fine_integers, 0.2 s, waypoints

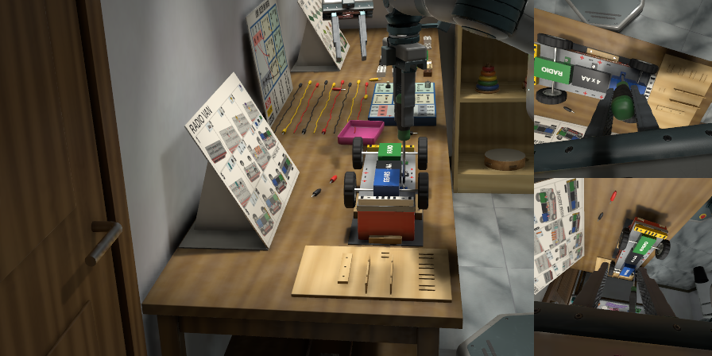R 544 -192 316, 0 66 -75, -100 0 0, 52. L 465 161 252, 0 0 -100, -24 97 0, 29. Base. Camera 718 1789 760, 3 -93 -36, -100 -1 -6
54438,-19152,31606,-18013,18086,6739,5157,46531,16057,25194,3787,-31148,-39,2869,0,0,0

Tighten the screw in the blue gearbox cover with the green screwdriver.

54442,-19165,31624,-18015,18082,6720,5157,46566,16047,25243,12343,-28842,-25,1879,6,12,1
